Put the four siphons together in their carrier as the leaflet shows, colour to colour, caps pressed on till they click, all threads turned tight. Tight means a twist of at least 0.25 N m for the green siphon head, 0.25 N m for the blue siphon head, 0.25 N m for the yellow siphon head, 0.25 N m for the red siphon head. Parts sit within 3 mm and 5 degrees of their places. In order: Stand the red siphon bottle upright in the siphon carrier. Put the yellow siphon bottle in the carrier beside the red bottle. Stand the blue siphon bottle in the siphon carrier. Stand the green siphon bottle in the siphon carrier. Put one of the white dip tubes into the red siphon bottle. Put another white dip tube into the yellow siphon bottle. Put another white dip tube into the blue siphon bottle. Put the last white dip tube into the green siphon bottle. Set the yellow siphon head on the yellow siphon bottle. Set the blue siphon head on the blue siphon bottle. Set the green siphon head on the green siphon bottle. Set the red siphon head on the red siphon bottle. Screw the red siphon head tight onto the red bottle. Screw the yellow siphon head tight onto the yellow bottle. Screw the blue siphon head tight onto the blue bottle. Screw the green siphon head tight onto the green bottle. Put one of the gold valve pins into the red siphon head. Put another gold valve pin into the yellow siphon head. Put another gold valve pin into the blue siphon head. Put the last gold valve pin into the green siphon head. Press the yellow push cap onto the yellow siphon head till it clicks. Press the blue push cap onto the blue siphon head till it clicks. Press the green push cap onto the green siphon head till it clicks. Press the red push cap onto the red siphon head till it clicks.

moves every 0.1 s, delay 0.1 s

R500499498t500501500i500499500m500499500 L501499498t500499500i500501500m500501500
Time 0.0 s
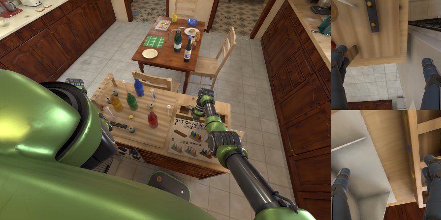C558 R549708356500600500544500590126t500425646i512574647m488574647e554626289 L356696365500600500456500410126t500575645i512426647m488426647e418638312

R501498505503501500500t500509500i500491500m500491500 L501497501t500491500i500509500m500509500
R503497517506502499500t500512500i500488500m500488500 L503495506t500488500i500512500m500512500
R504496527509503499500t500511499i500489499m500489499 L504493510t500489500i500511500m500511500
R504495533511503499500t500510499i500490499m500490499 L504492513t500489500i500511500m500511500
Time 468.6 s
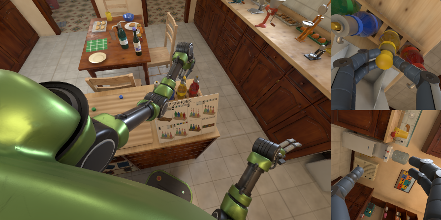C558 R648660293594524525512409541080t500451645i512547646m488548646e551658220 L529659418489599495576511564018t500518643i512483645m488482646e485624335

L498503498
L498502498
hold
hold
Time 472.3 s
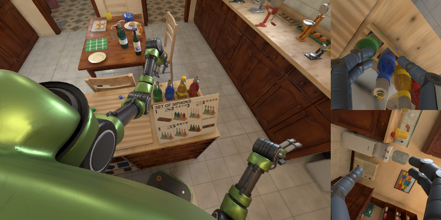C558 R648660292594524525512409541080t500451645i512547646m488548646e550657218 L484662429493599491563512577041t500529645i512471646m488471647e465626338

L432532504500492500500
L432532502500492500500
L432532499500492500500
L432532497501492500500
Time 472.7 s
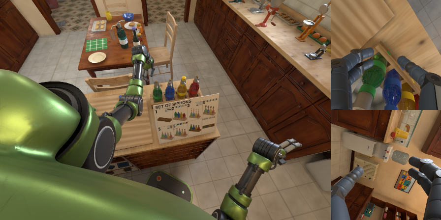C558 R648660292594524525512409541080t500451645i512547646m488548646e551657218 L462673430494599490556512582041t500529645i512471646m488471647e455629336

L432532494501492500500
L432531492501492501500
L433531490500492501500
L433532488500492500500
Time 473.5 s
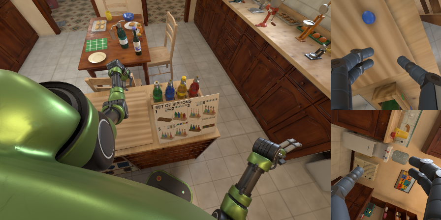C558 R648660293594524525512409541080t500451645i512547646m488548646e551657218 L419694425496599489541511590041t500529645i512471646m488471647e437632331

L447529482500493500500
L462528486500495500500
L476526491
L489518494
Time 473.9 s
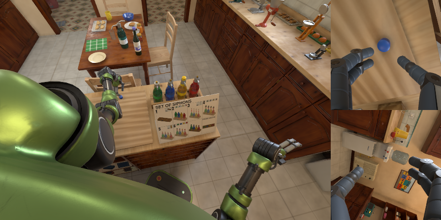C558 R648660293594524525512409541080t500451645i512547646m488548646e551657218 L403704420497599489535511593041t500529645i512471646m488471647e430631330

L496509497
hold
hold
hold
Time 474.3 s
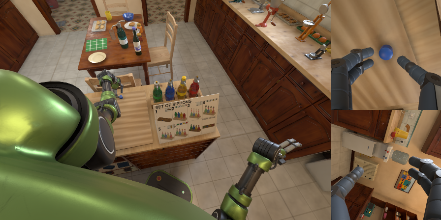C558 R648660293594524525512409541080t500451645i512547646m488548646e551657218 L401708419496599489534511593041t500529645i512471646m488471647e428630330

hold
hold
hold
L502498499
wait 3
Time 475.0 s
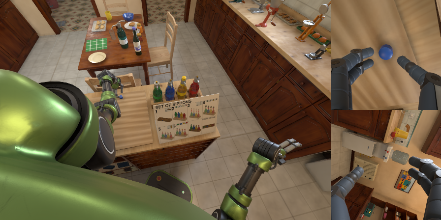C558 R648660293594524525512409541080t500451645i512547646m488548646e551657218 L401708419496599489534511593041t500529645i512471646m488471647e428630330

L501499499
L501503498
L500508497
L500513497
L500516497
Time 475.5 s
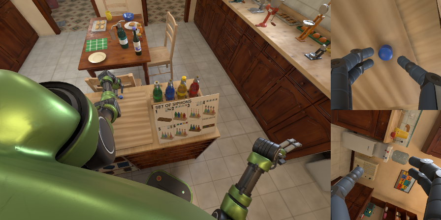C558 R648660293594524525512409541080t500451645i512547646m488548646e551657218 L401710419496599489534511593041t500529645i512471646m488471647e428630330

L500514498
L500511498
hold
hold
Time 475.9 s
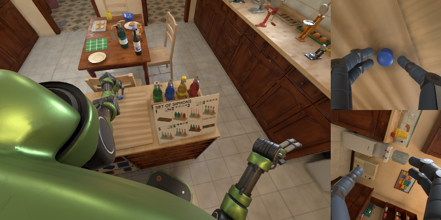C558 R648660293594524525512409541080t500451645i512547646m488548646e551657218 L401714419496599489534511593041t500529645i512471646m488471647e427628332

hold
hold
Lt500497501i500503501m500505500
Lt500496501i500504501
Lt500495500i500505500m500506500
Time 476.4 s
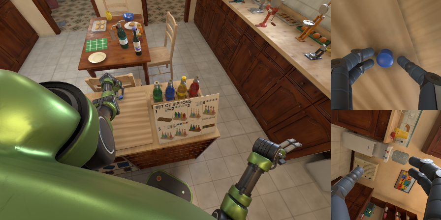C558 R648660293594524525512409541080t500451645i512547646m488548646e551657218 L401715419496599489534511593038t500528646i512472647m488473647e427627333

Lt500494500i500506500m500506500
Lt500494500i500506500m500505500
Lt500495500i500505500m500506500
Lt500494500i500506500m500506500
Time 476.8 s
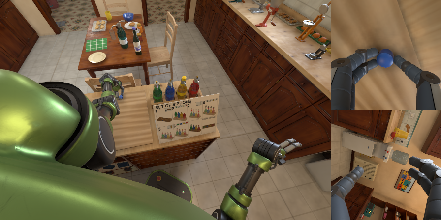C558 R648660293594524525512409541080t500451645i512547646m488548646e551657218 L401715419496599489534511593025t500521646i512479647m488479647e427627333

Lt500499500i500506500m500501500
Lt500494497i500505498m500505498
Lt500482492i500513495m500514494
Lt500476489i500516493m500518493
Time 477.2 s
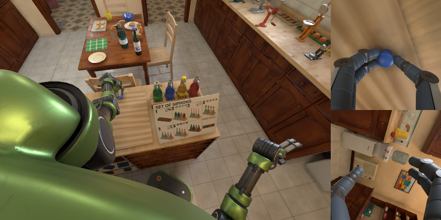C558 R648660293594524525512409541080t500451645i512547646m488548646e551657218 L401715419496599489534511593022t500520645i512481647m488481647e427627333

Lt500478491
L501496499
L501486498t500480492
L504473498
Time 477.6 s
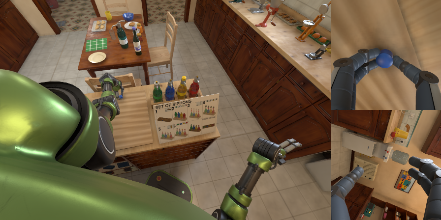C558 R648660293594524525512409541080t500451645i512547646m488548646e551657218 L401714419496599489534511593019t500518645i512482646m488481646e427627332

L516459497501502500500
L530450496501503500500
L544448494500505500500t500479491i500517493m500518493
L553449493500506500500t500476489i500519492m500521492
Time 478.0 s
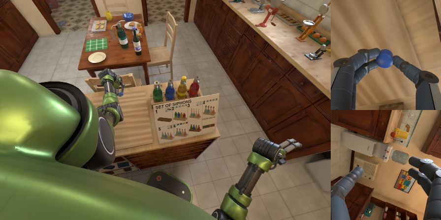C558 R648660293594524525512409541080t500451645i512547646m488548646e551657218 L407702418496599490536510593019t500518645i512482646m488481646e431633327

L557451492499507500500t500473487i500521491m500523491
L558452492499507500500t500472486i500522491m500524490
L558452492499507500500
L559453492500507500500i500522490
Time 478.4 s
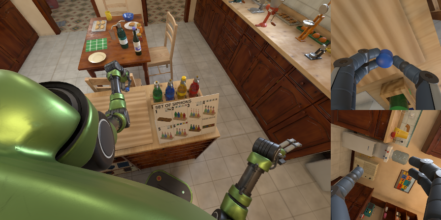C558 R648660293594524525512410541080t500451645i512547646m488548646e551657218 L424686417495599491543511590019t500518644i512482646m488482646e438639323

L559453492500506500500
L559453492500506500500
L559453492499507499500
L558453492499507499500
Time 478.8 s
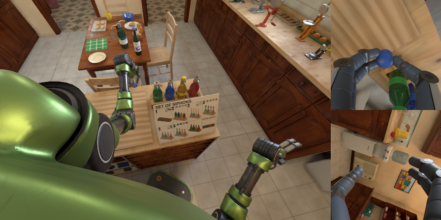C558 R648660293594524525512409541080t500451645i512547646m488548646e551657218 L443672415494599491549511586019t500518644i512482646m488482646e446640322

L558452493500507500500
L559452493500507500500t500475488i500520492m500522491
L560454492500507500500t500477490i500518493m500520492
L561458492499507500500t500481492i500515494m500517493
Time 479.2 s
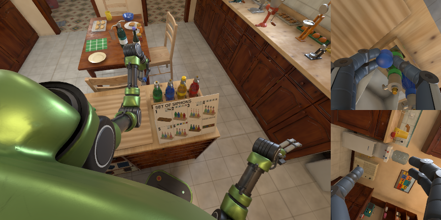C558 R648660293594524525512409541080t500451645i512547646m488548646e551657218 L462656413493599492556511582019t500518644i512482646m488482646e453638325

L565466492499507499500
L568475491500508499500
L572484491500508499500
L572492491500509500500
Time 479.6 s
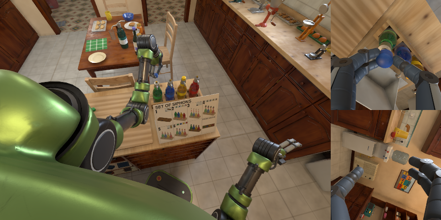C558 R648660293594524525512409541080t500451645i512547646m488548646e550657218 L483646411493599492563511577019t500518644i512482646m488481646e462635329

L569498492500508500500
L562504492500507500500
L544513494500505499500
L525520496
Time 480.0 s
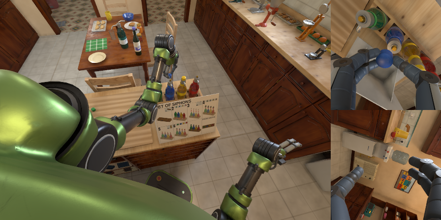C558 R648660293594524525512409541080t500451645i512547646m488548646e550657218 L504646409492599492569511571019t500518644i512482646m488481646e472632330

L510518497
hold
hold
L500501499
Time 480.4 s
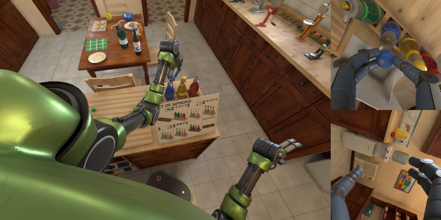C558 R648660292594524525512409541080t500451645i512547646m488548646e550657218 L509651408492599492571511570019t500518644i512482646m488481646e474633328

hold
hold
L492499507
L485499513
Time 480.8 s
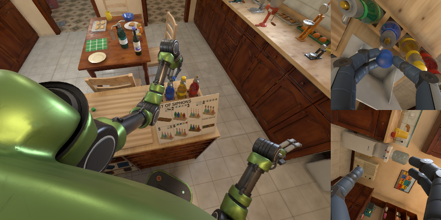C558 R648660293594524525512409541080t500451645i512547646m488548646e550657218 L509651408492599492571511570019t500518644i512482646m488481646e474633328

L485502513
L490506508
L496511503
L499514500
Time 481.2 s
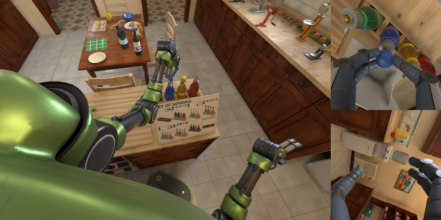C558 R648660292594524525512409541080t500451645i512547646m488548646e550657218 L505653412493599492571511570019t500518644i512482646m488481646e473632330

L500514499
L500512499
L500508499
L499505499
